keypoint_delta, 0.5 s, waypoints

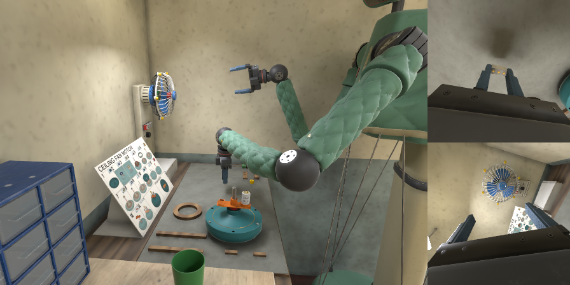R 103 56 1299, -97 17 19, 23 90 37, 110. L 51 503 1136, 0 100 1, 8 1 -100, 32. Base. Camera 1403, 0 27 96, 100 0 0

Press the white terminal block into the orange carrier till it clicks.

R500500500 L481446313495500531505500469 B500500500
